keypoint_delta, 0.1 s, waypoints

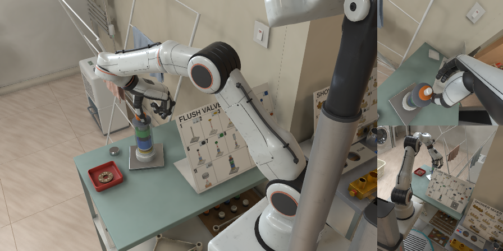R -154 812 1082, -1 100 0, 88 0 48, 51, tips 25 28 177, 34 101 178, 9 101 178, -14 57 94, -31 55 85. Base. Camera 1035, -2 62 78, 100 3 0

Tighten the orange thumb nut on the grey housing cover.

R499496500495501499504501502t505499500i500500500m500500500r500500500l500500500 B500500500
